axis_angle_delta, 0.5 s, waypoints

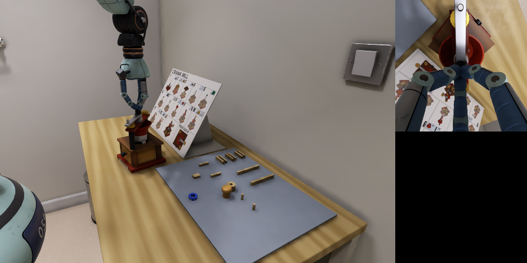R 383 251 206, 1 1 -100, -39 92 1, 0, tips 0 -8 147, 5 3 146, -7 3 147. Base. Camera 210 -494 428, 43 81 -39, 89 -46 3

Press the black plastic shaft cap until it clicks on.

position: 0.0 0.0 -2.1; rotation: -0.30 0.95 0.01 0.9; thumb: 0.0 0.7 -0.4; index: -0.9 -0.3 -0.4; middle: 0.8 -0.3 -0.4
base: 0.0 0.0 0.0
